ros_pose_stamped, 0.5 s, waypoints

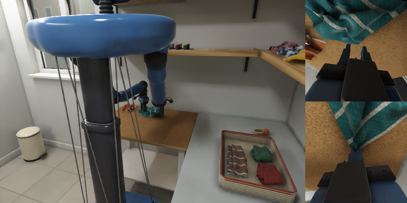R 607 -113 815, 3 -1 -100, 100 -8 3, 3. L 582 47 844, 3 3 -100, -73 -69 -4, 35. Base. Camera -794 -468 1460, 90 28 -35, 29 -96 -2
right_pose: {position: {x: 0.6068, y: -0.1133, z: 0.8149}, orientation: {x: 0.735, y: 0.678, z: 0.010, w: 0.013}}
right_gripper: {position: 0.0031}
left_pose: {position: {x: 0.5821, y: 0.0466, z: 0.8436}, orientation: {x: -0.918, y: 0.396, z: -0.006, w: 0.019}}
left_gripper: {position: 0.0353}
base: {forward: 0.0000, left: 0.0000, turn_left: 0.000}

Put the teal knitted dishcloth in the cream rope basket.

right_pose: {position: {x: 0.6065, y: -0.1134, z: 0.8151}, orientation: {x: 0.735, y: 0.678, z: 0.010, w: 0.013}}
right_gripper: {position: 0.0055}
left_pose: {position: {x: 0.5767, y: 0.0552, z: 0.7939}, orientation: {x: -0.907, y: 0.421, z: -0.004, w: 0.011}}
base: {forward: 0.0000, left: -0.0001, turn_left: 0.000}
